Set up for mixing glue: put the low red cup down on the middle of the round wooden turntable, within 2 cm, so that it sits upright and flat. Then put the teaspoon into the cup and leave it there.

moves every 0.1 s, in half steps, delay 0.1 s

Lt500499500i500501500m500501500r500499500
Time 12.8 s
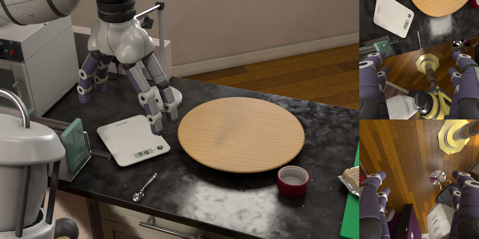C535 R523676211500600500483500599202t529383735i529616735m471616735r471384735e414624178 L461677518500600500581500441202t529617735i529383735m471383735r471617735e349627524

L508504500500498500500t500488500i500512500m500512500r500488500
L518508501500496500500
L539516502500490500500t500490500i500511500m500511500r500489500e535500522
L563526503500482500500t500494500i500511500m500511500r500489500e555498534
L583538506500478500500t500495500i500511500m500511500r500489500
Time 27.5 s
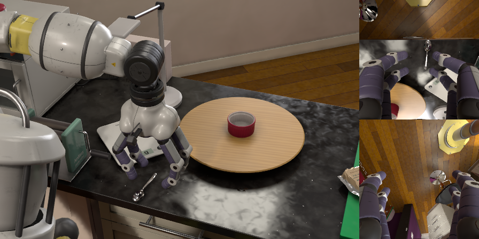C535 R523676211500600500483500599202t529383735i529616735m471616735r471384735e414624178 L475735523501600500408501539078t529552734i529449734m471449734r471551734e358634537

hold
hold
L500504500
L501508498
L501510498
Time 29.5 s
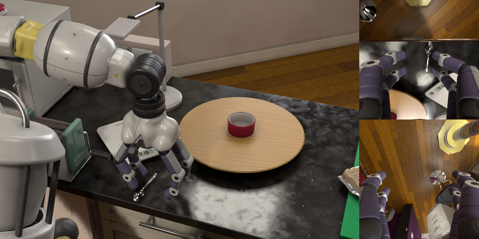C535 R523676211500600500483500599202t529383735i529616735m471616735r471384735e414624178 L475744523501600500408501539080t529553734i529448734m471447734r471553735e360636539

L498510499e498510506
L498510499
L500510500
L502510501
L500500500
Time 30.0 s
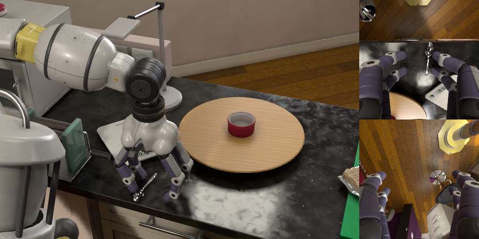C535 R523676211500600500483500599202t529383735i529616735m471616735r471384735e414624178 L475746522501600500408501539080t529553734i529447734m471447734r471553734e360637540

hold
hold
hold
hold
Lr500499500
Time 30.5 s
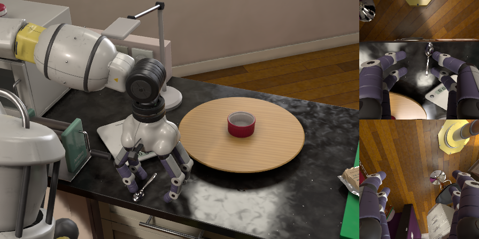C535 R523676211500600500483500599202t529383735i529616735m471616735r471384735e414624178 L475746522501600500408501539080t529553734i529447734m471447734r471553735e360637540

hold
L507500498
L516498494
L528500489
L537500485e543480501
L542500483e552458485
L545498481e552458483
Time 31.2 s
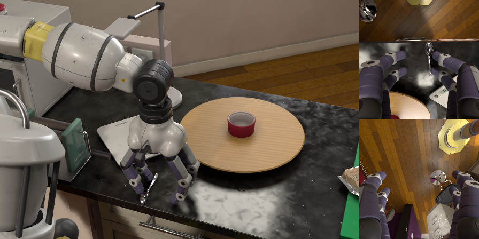C535 R523676211500600500483500599202t529383735i529616735m471616735r471384735e414624179 L482746520501600500408500539080t529553734i529447734m471447734r471553735e370632539

L537492485e535476493
L524482490
L507476496
L498478501
L495486503
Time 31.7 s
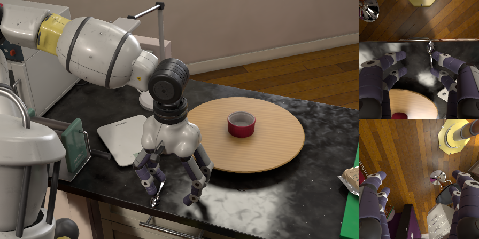C535 R523676211500600500483500599202t529383735i529616735m471616735r471384735e414624178 L488742517501600500408500539080t529553734i529447734m471447734r471553735e375627537

hold
hold
hold
L497502510500498500500t500493495i500508492m500508493r500491491
L494506521500496500500t500489486i500512485m500511485r500488483
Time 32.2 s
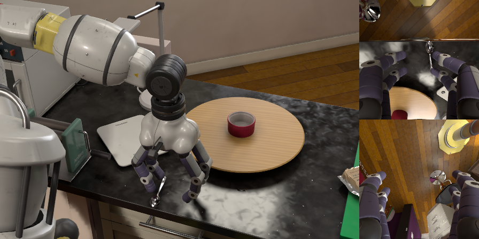C535 R523676211500600500483500599202t529383735i529616735m471616735r471384735e414624178 L487741518501600500408501538075t529550733i529450732m471450732r471549732e374628537

L487510540500492500500t500489484i500514478m500515478r500486478
L481514555502486501500t500488483i500511484m500511484r500489485
L479516563504484501500t500491490i500510492m500510492r500490493
L479516561504486501500i500509499m500509499
L483510545504490501500t500498499i500505500m500505500r500495500
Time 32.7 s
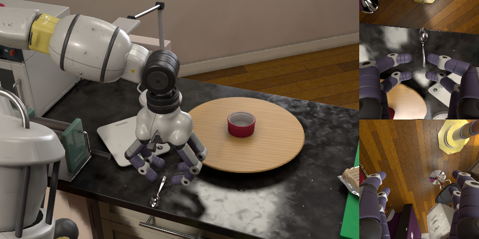C535 R523676211500600500483500599202t529383735i529616735m471616735r471384735e414624178 L483745532501600500404501528036t529532712i529470710m471470711r471530710e368630537

L488506528504492501500t500497499i500504500m500504500r500496500e495498496
L496502514t500494499
Lt500500499i500505499m500505499r500495499
Lt500497500i500501500m500501500r500499500
Lt500498499i500503498m500504498r500497498
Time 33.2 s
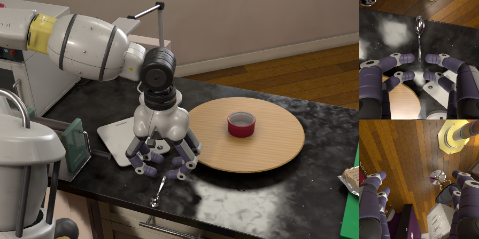C535 R523676211500600500483500599202t529383735i529616735m471616735r471384735e414624178 L482746536501600501403500524027t529529710i529476710m471476710r471524710e368630537

Lt500500501i500499500m500499500r500501500
L500504500t500499501i500498501r500502501
L499508502500498500500
L499510502
L498510501500496500500
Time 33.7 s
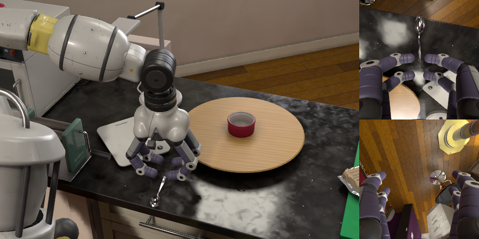C535 R523676211500600500483500599202t529383735i529616735m471616735r471384735e414624178 L482747536501600501403500523026t529526711i529475711m471475710r471526710e368630537

L498512499e506490493
L500512500500498500500e509484490
L500510500500498500500e507486489
L500510500e504492493
L498510499
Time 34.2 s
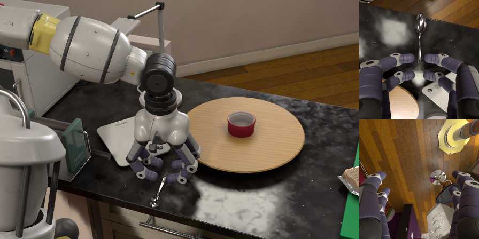C535 R523676211500600500483500599202t529383735i529616735m471616735r471384735e414624178 L481750536500600501402500521026t529526711i529475711m471475710r471526710e370627535

L500510500
L500510500
L500510500e507494496
L500510500
L500510500
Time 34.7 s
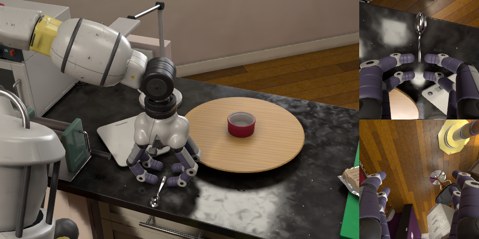C535 R523676211500600500483500599202t529383735i529616735m471616735r471384735e414624178 L481753536500600501402500521026t529526711i529475710m471475710r471526710e371626535

L500500500
hold
hold
hold
hold
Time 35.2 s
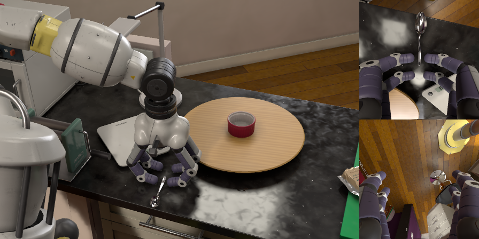C535 R523676211500600500483500599202t529383735i529616735m471616735r471384735e414624178 L481753536500600501402500521026t529526711i529474711m471475710r471526710e371626535

hold
Lt500495500i500505500m500504501r500495500
hold
Lt500495500i500505500m500505500r500495500
Lt500497500i500505500m500506500r500495500
Lt500497500i500505500m500505500r500495500
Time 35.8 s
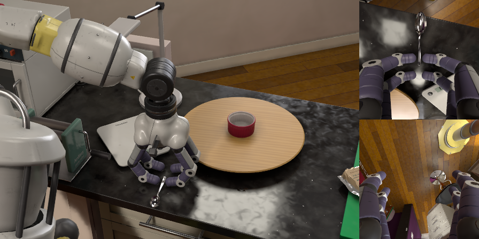C535 R523676211500600500483500599202t529383735i529616735m471616735r471384735e414624178 L481753536500600501402500521013t529519711i529481711m471482711r471519711e371626535

Lt500497500i500505500m500505500r500495500
Lt500496500i500505500m500506500r500495500
Lt500496500i500505500m500505500r500495500
Lt500496500i500505500m500506500r500495500
Lt500496500i500505500r500496500
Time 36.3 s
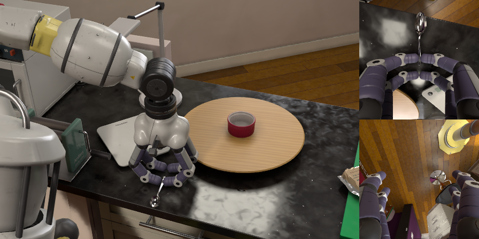C535 R523676211500600500483500599202t529383735i529616735m471616735r471384735e414624178 L481753536500600501402500521001t529514711i529488711m471489711r471512711e371626535

Lt500500499i500501499m500501499r500499499
Lt500498498i500505497m500504497r500496497
L500500500
L500494500t500497499i500506497m500506497r500494497
L500486500t500497498
